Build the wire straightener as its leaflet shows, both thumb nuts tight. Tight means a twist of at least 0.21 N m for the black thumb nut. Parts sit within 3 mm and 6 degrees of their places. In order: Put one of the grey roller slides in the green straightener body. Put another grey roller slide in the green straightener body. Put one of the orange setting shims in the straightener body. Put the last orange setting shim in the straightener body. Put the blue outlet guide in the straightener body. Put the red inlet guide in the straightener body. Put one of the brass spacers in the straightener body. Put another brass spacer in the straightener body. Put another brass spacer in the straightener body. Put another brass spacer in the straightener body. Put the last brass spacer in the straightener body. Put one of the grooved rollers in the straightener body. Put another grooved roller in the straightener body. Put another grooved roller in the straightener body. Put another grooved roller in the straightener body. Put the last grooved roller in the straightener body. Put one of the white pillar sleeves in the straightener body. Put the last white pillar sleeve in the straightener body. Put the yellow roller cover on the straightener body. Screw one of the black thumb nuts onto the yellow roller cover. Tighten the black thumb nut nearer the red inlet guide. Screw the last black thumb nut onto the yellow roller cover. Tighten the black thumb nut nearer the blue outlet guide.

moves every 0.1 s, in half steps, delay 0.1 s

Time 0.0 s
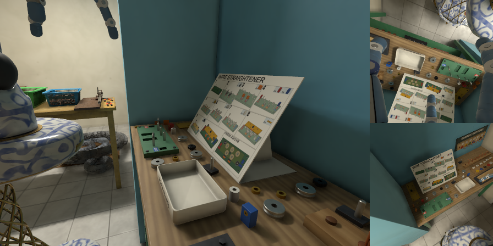C517 R447483335499600500484500599142t500418647i571541647m429541647e370417361

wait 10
R504502501500504500500
R516512499502516500500
R539530496502536500500
R560550493502558500500
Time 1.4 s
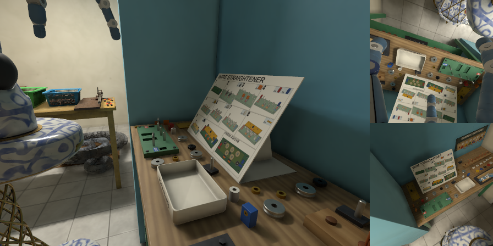C517 R449485335499600501493499600142t500418647i571541647m429541647e375417361

R574566491502576500500
R577578488502586500500
R575582483500588500500e592518508
R566576482496580497500e583520513
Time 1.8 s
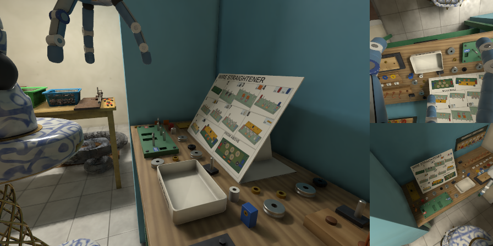C517 R465500333498600503550498587142t500418647i571541647m429541647e395420362

R549562485494564497500e563518512
R530542489496544497500e539514508
R513520494498522498500
hold
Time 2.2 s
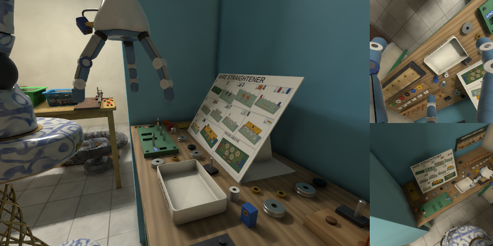C517 R474512330499600500581500558142t500418647i571541647m429541647e406423364

hold
hold
R504502501
R515512508500504500500t500506500i495497500m505497500
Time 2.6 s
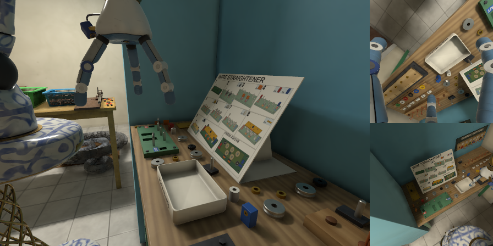C517 R475512330500600500582500558142t500418647i571541647m429541647e406423364

R526522516500510500500t500512500i490494500m510494500
R533530521500514502500t500511500i490494500m510494500
R539532524500516500500t500509499i491495499m509495499
R540534527498516500500t500506500i491495500m509495500
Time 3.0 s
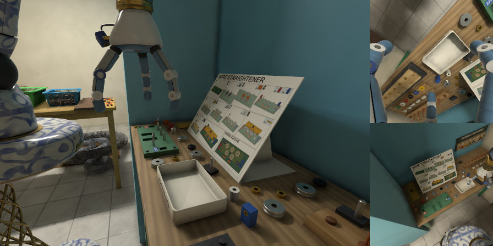C517 R480517334499600500586501551124t500430647i560535647m440535647e413427366

R539534524498518500500t500505500i490495500m510494500
R537534524500520500500t500506500i490494500m510494500
R539534524500522500500t500507500i490494500m510494500
R538534526500522502500t500508500i490494500m510494500
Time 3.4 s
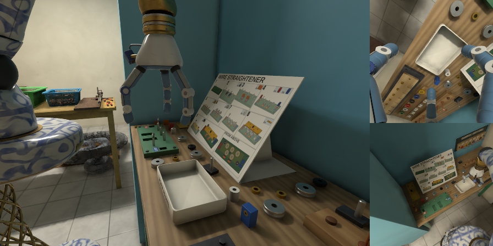C517 R489525339498600499593502538101t500438647i549528647m451528647e422432369

R538534526498522502500t500508500i490494500m510494500
R539534524498524500500t500508500i490494500m510494500
R539534524500524500500t500508500i490494500m511494500
R539534524500522500500t500509500i489494500m511494500
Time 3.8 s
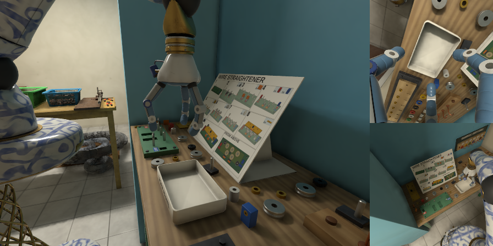C517 R498533345496600498598504520076t500448647i537521647m463521647e431439373

R539534524498522500500t500511500i489494500m511494500
R539534524498522500500t500512500i489494500m511494500
R539534524500522500500t500512500i490494500m510494500
R539534524500520500500t500512500i495497500m505497500
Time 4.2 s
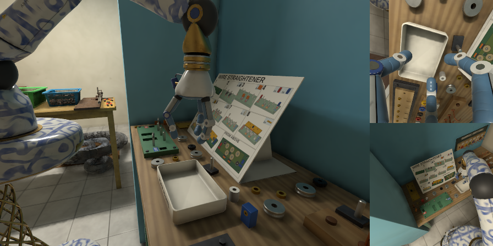C517 R506541351495600498600505503048t500461647i525514647m476514647e439448376

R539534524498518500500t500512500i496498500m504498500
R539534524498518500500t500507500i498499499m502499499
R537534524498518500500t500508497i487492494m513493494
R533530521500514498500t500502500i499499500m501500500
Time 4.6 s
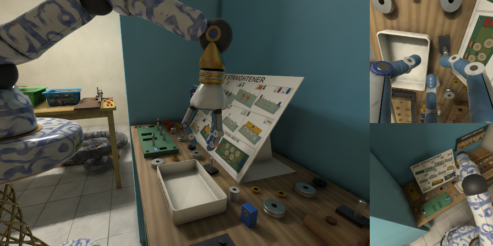C517 R514547355493600497599506490033t500473647i520512647m480511647e444456377

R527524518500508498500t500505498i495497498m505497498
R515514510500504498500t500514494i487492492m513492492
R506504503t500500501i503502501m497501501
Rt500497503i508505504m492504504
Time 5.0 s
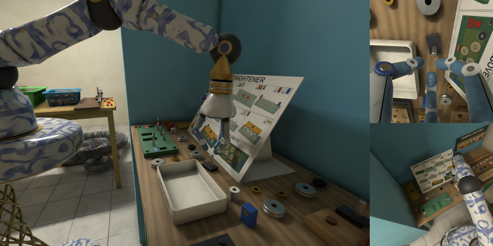C517 R520553359494600497598506482007t500484642i508504641m492505641e448463378

R498500500500500500500
R500500502500496500500
R500498512503480496500
R498498524505462493500m499501500e488482512
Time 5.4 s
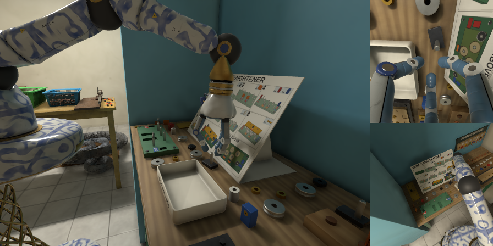C517 R520553360494600498599505486027t500478647i519511647m482510647e448462378

R497498530503456492500e486480514
R498498528503460494500
R498498516503476496500
R499500504
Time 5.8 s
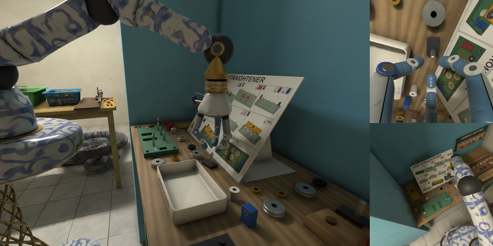C517 R519553366499600500599501515028t500478647i519511647m481511647e445459380

hold
hold
R500516500
R500532502
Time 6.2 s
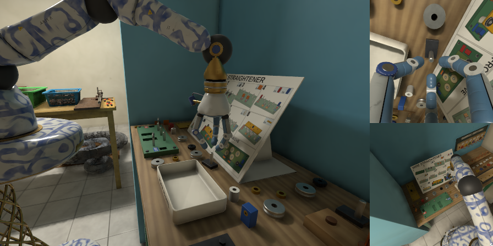C517 R519553366500600500599500517028t500478647i519511647m481511647e445459380

R500538502500502500500
R498536502
R500532500
R500528500
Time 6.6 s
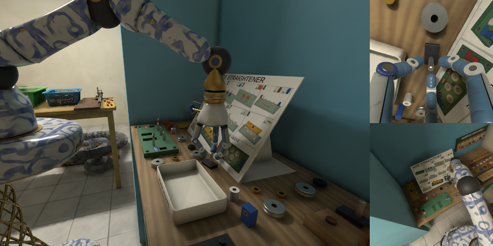C517 R519561366500600500599500516028t500478647i519511647m481511647e448463380

R500516500
hold
hold
Rt500506500i495497500m505497500
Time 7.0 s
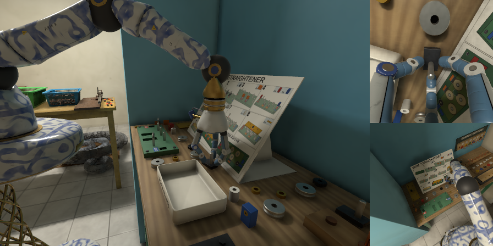C517 R519564366500600500599500516028t500478647i519511647m481511647e448464380

hold
Rt500506500i495497500
Rt500506500i495497500m505497500
Rt500506500i495497500m505497500
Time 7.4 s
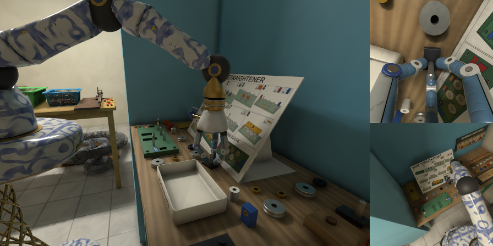C517 R519564366500600500599500516015t500485647i514508647m486508647e448464380

Rt500506500i495497500m505497500
Ri495497500m505497500
Rt500500499i495497499m501499499
Rt500504498i496498498m504498498
Rt500508496i493496495m508495495
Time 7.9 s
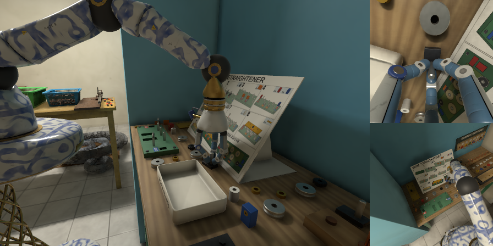C517 R519564366500600500599500516007t500488647i509505648m489506648e448464380

Rt500507497i494497496
hold
hold
hold
R500476500
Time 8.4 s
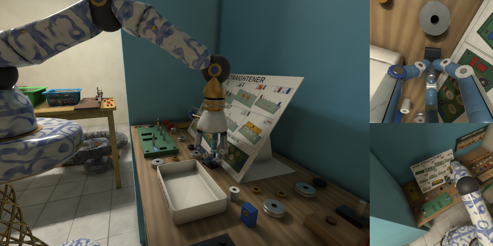C517 R519564366500600500599500516006t500490647i509505647m490506647e448464380

R498450502
R488432510
R476426523
R459440540500494500500t500507497i493495496
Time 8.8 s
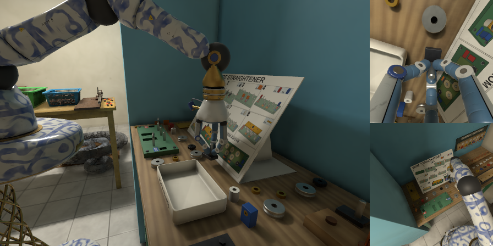C517 R518553368500600500599500516006t500490647i509506647m490506647e443455381

R442462558500486500500i492495495m509494495
R430482572500470502500i492494495e445448538
R420494583500452502500
R416498586500440502500
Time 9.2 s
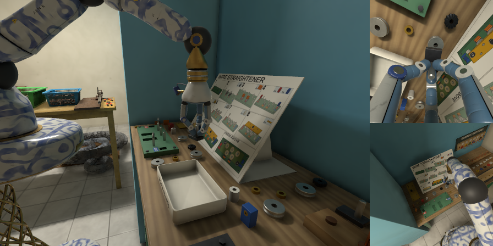C517 R504546381500600500595499533005t500490647i509505647m490506647e431443388

R416498584498434502500i492495495
R419500580498432502500
R423500579500432502500
R423498579500432502500
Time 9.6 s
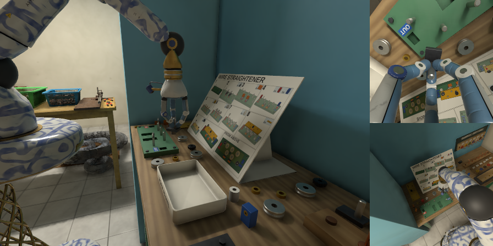C517 R486546399501600499567500574005t500490647i509505647m490506647e419435391

R421498581500434502500
R418500582500438502500
R423500577500446502500
R445508556500462502500
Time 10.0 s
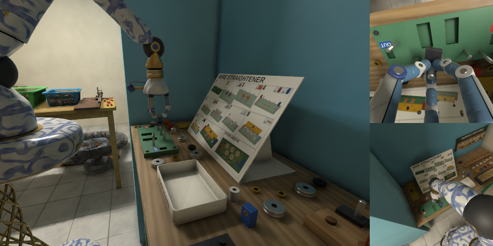C517 R470546415500600499529501596005t500490647i509505647m490506647e412431392

R469516532502478502500
R488512512502490502500
R495504503
R498500500500500500500
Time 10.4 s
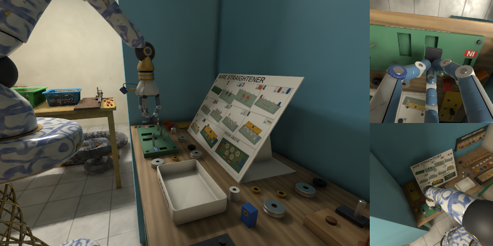C517 R462548423500600500509500600005t500490647i509505647m490506647e410431394

hold
R502500498502500500500
R505518495506498503500
R505536493509494505500
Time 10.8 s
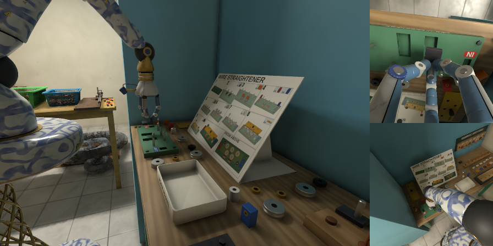C517 R462549423499600501508499600005t500490647i509505647m490506647e411431394

R505542495513494506500
R501538496512494504500
R500526498508496503500
R500514500
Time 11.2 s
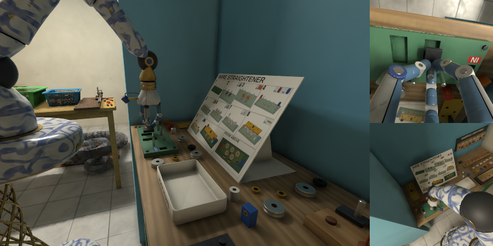C517 R462557422496600508504493600005t500490647i509505647m490506647e417434392

R498508500
R498504498
R501502496
R503500494
